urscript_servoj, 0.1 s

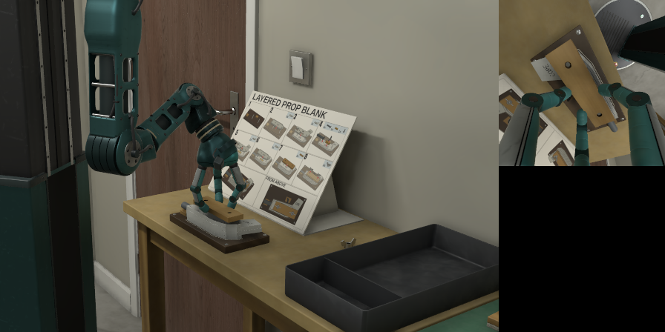R joints -78 -11 121 -43 -101 -104, 204 219 81, 4 4 -100, -99 15 -3, 46, tips 0 -28 154, 33 19 153, -24 14 153. Torso joints 811. Base. Camera 699 -1247 607, -27 92 -27, 96 28 1
servoj([-1.3685, -0.2003, 2.1152, -0.7431, -1.7597, -1.8104])
rq_move(176)
set_thumb([0.000, -0.028, 0.154])
set_index([0.033, 0.019, 0.153])
set_middle([-0.024, 0.014, 0.153])
set_torso([0.811])
set_base([0.000, 0.000, 0.0000])

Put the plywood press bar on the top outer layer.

servoj([-1.3638, -0.1981, 2.1014, -0.7362, -1.7545, -1.8090])
rq_move(201)
set_thumb([0.000, -0.025, 0.153])
set_index([0.018, 0.010, 0.148])
set_middle([-0.020, 0.011, 0.152])
